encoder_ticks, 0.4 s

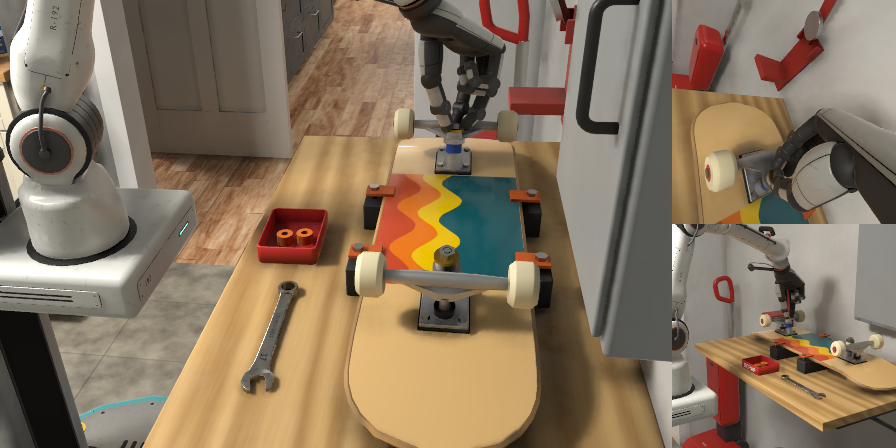R joints -15 11 100 1 43 -48, 643 191 141, 4 -16 -99, 75 65 -8, 8, tips 21 52 176, 34 80 177, 8 83 178, -14 57 90, -30 56 81. Torso joints 492. Base. Camera 647 -903 573, -16 85 -50, 99 16 -4
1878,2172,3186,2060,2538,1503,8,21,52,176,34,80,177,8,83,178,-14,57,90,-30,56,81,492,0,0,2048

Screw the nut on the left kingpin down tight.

1813,2144,3235,1754,2471,2013,0,25,75,168,31,71,173,8,69,172,-14,58,83,-30,58,76,492,0,0,2048
